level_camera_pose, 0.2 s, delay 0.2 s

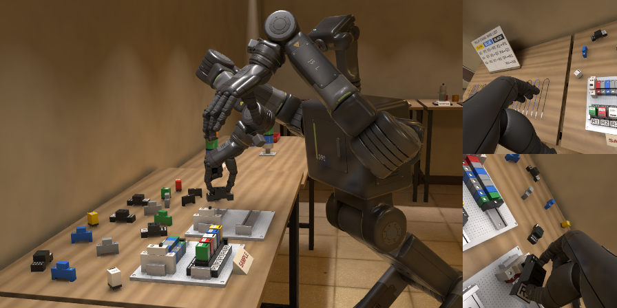R -43 372 1350, -5 98 19, -98 -2 -18, 16, tips 16 24 124, 15 65 125, 6 45 63, -10 43 56, -22 42 51. L 4 165 1033, 0 100 0, 92 0 40, 96, tips 15 12 123, 21 -106 124, 4 -106 125, -13 -107 122, -28 -104 102. Base. Camera 502, -1 20 98, 100 3 0
R489593587495598519402498482016t500500500i500500500m500500500r500500500l500500500 L501541508500600500592500540096t500500500i500500500m500500500r500500500l500500500 B500500500

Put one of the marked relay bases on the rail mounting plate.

R506606586504598520402500520001t501515496i502486496l501499500
